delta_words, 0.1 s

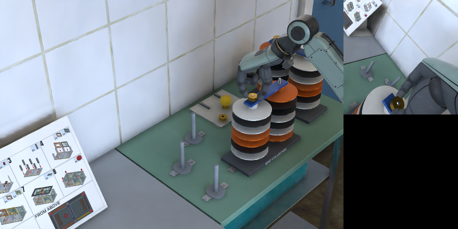R 215 959 1410, 0 100 0, -92 0 40, 11, tips 16 34 148, 21 75 150, 8 52 86, -13 48 76. Base. Camera 1213, -2 59 81, 100 3 0

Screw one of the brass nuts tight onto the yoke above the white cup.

R near 1 tipaway 0 close 11t504522493i503478492m500500496r500501496 B500500500
